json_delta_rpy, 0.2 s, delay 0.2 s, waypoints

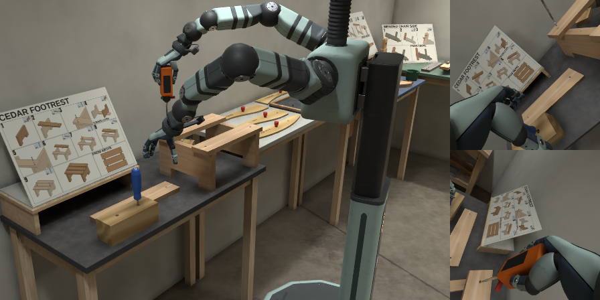R 642 55 374, 0 3 -100, 82 57 2, 36, tips 9 15 104, 18 62 105, 4 64 105, -10 65 102. L 495 344 215, 0 0 -100, -99 17 0, 81, tips 12 11 103, 17 -90 104, 3 -90 105, -11 -90 102. Base. Camera -245 1576 832, 36 -85 -38, -92 -40 2

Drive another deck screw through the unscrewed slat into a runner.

{"right": {"position": {"x": -1.2, "y": 3.0, "z": 0.3}, "rotation": {"roll": 0.2, "pitch": -0.4, "yaw": 0.3}, "grip": 0.26, "thumb": {"thumb_x": 4.1, "thumb_y": 39.0, "thumb_z": -15.0}, "index": {"index_x": -0.9, "index_y": -23.0, "index_z": -7.1}, "middle": {"middle_x": -0.5, "middle_y": -12.2, "middle_z": -3.9}, "ring": {"ring_x": 0.4, "ring_y": -5.0, "ring_z": -1.3}}, "left": {"position": {"x": -0.3, "y": -0.7, "z": 0.5}, "rotation": {"roll": 0.3, "pitch": -0.2, "yaw": -0.3}, "thumb": {"thumb_x": 0.1, "thumb_y": 0.8, "thumb_z": 0.2}, "index": {"index_x": -0.1, "index_y": -0.2, "index_z": -0.3}, "middle": {"middle_x": 0.1, "middle_y": 0.7, "middle_z": -0.1}, "ring": {"ring_x": 0.1, "ring_y": -0.3, "ring_z": -0.1}}, "base": {"forward": -0.1, "left": -0.7, "turn_left": 0.0}}
